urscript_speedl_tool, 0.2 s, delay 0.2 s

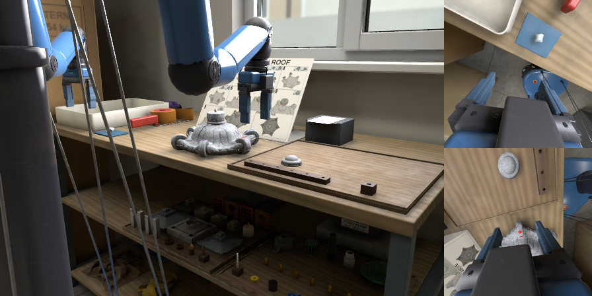R 90 178 1011, -1 100 0, -72 0 -70, 73. L -491 175 1285, 0 100 0, 90 0 -44, 94. Base. Camera 296, 0 25 97, 100 1 0

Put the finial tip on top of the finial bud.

speedl(in_tool([0.212, 0.002, 0.084, 0.00, 0.03, 0.02]), a=5) # right
rq_move(58) # right
speedl(in_tool([0.000, 0.000, 0.000, 0.00, 0.00, 0.00]), a=5) # left
rq_move(0) # left
set_base([0.000, 0.000, 0.00])
